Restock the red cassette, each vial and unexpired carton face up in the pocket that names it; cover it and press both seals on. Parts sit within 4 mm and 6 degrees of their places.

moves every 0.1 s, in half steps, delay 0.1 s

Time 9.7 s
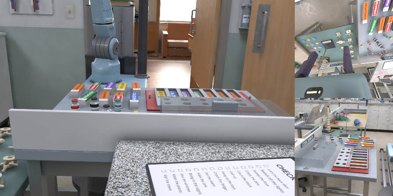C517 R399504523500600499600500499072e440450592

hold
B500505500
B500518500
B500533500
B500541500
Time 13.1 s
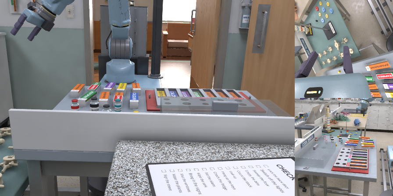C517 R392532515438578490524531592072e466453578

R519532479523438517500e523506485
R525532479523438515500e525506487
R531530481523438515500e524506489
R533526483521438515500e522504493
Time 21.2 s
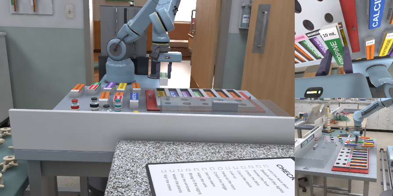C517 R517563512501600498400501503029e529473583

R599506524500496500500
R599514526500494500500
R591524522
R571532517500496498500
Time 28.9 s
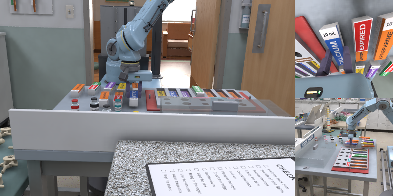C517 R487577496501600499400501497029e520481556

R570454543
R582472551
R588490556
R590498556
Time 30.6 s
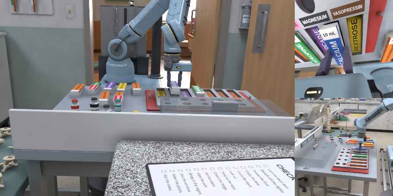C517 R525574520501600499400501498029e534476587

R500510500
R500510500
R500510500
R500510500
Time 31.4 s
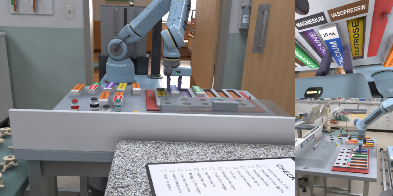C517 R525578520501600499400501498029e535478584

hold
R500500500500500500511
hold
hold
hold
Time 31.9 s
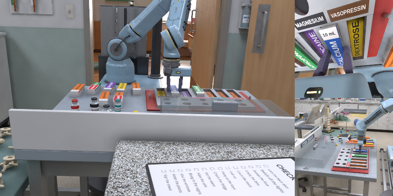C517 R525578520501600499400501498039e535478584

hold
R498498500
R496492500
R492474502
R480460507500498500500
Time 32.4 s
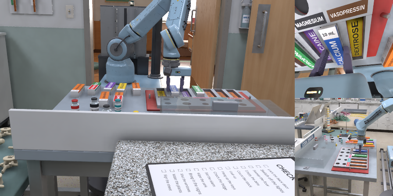C517 R525578520501600499400501498041e535477584

R447462520500496500500
R417474531
R400484536500496500500
R398494540500494500500
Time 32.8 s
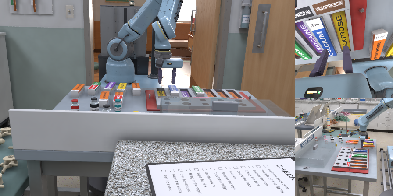C517 R514570524501600499400501496041e527470588

R400504538e456476492
R409512534502496502500
R433520525
R457522516500498500500
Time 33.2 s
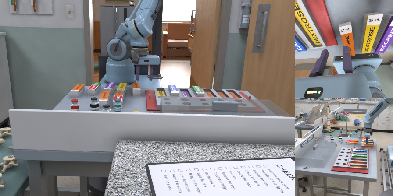C517 R493571532501600499400501492041e517464586

R480514507
hold
hold
hold
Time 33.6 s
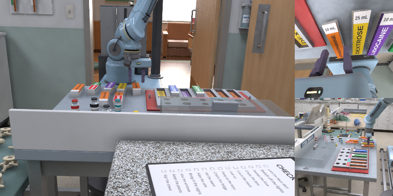C517 R487574534501600499400501491041e514463583

R500502500
R500514500
R502526500
R502530498
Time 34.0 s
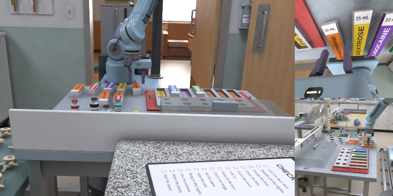C517 R487576534501600499400501491041e515464582

R502526500
R500518500
hold
hold
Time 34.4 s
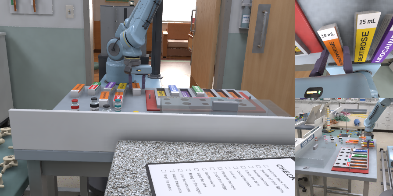C517 R487581534501600499400500491041e516466577

hold
R502500500500500500488
hold
hold
hold
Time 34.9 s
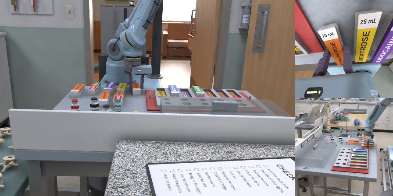C517 R487581534501600499400501491030e516466577

R500500500500500500497
hold
R500488500
R500468500500500500496
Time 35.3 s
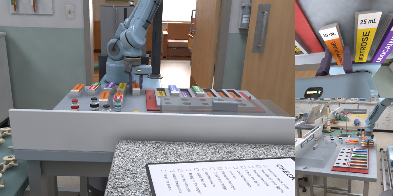C517 R487580534501600499400500491029e516466577

R516450499500500500508
R542440494
R570444491
R589460490
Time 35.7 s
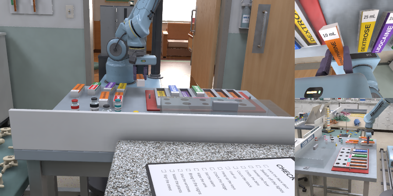C517 R494569533501600499400501491029e515463587

R599478486500502500500
R603488486e549524526
R603496486500502500500
R605500486500502500500
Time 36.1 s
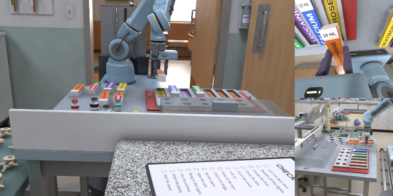C517 R515564530501600499400500492029e523465596

R603500486500502500500
R601500486500502498500
R603502486500502498500
R603502486
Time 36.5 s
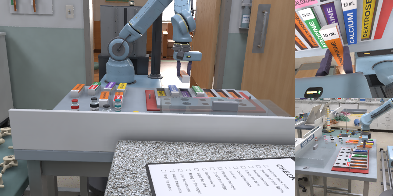C517 R538564527501600499400501494029e533472598

R605500488500502500500
R603500486
R603504486500502498500
R603508486500502498500
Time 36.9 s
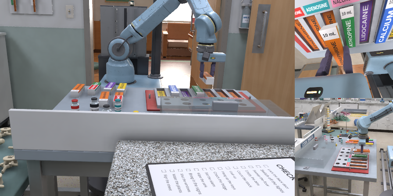C517 R561564525500600500400500495029e541479597

R601514486
R593522486500502500500
R570530491
R542536494
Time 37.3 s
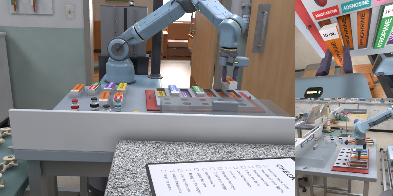C517 R582568522500600500400500497029e549489593

R518530497
R504514498
hold
hold
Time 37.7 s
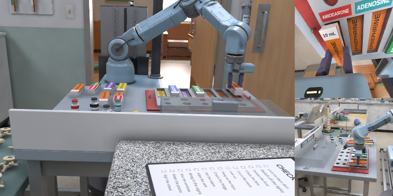C517 R586573522501600500400501497029e552495591

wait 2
R500502500e504506506
R500506500
R500510502500502500500
R498510500
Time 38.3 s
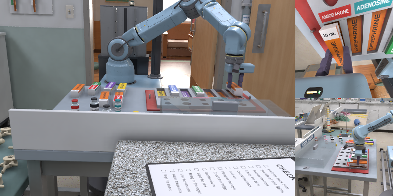C517 R586573522501600500400501497029e552496591

R500510500
R500510500
R500512500
R500510500
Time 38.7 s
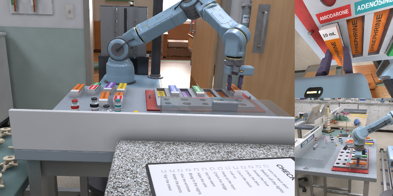C517 R585576522501600500400501498029e553497591

R500510500
R500510500
hold
hold
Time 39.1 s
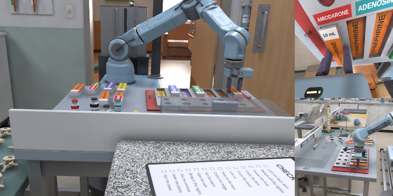C517 R585578522501600500400501498029e554498591

R500502500500500500512
hold
hold
hold
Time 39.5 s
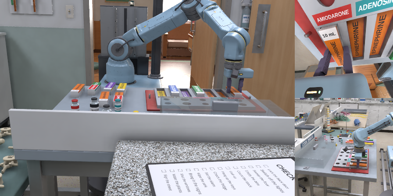C517 R585578522501600500400501498038e554498591

hold
R498498500
R496492500
R496476500
R490460502
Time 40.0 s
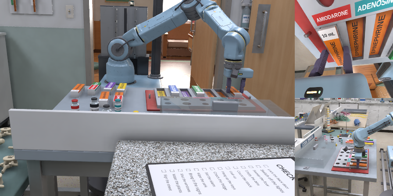C517 R585578522501600500400501498041e553497591

R462454504
R430458507
R410470508
R404482508500502500500
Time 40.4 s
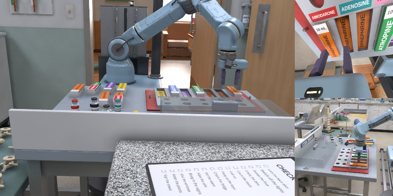C517 R577569522501600500400501498041e548489594

R398492508
R396496510
R398498510e472468509
R396498510500502502500
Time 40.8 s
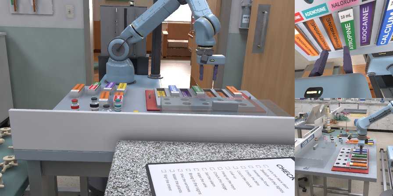C517 R555566524501600500400501499041e540479596

R400500510
R398500508
R398500508500502500500
R396500510
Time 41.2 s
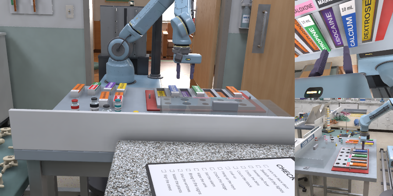C517 R532566526501600499400501500041e533473596

R398500510
R400500508
R398500508500502502500e465482479
R398500510e465484477
